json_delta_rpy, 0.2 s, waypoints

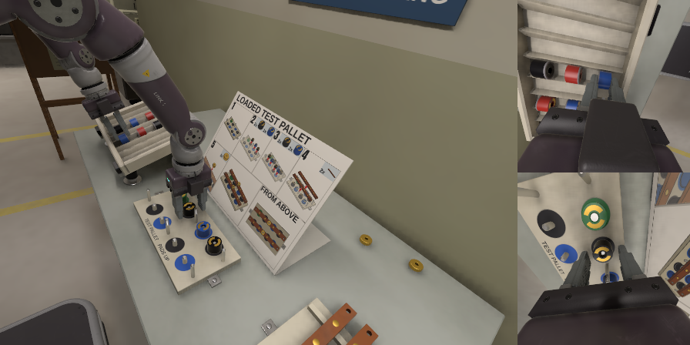R 536 -199 38, -1 0 -100, 100 0 -1, 52. L 464 144 103, 27 -21 -94, -96 -1 -27, 23. Base. Camera 343 -669 514, 54 62 -57, 80 -59 11

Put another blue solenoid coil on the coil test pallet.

{"right": {"position": {"x": -1.7, "y": 1.4, "z": 23.2}, "rotation": {"roll": 0.4, "pitch": 0.0, "yaw": 0.0}}, "left": {"position": {"x": -2.2, "y": -1.1, "z": 19.2}, "rotation": {"roll": -0.6, "pitch": 1.1, "yaw": 1.0}, "grip": 0.00}, "base": {"forward": 0.1, "left": 0.2, "turn_left": 0.0}}
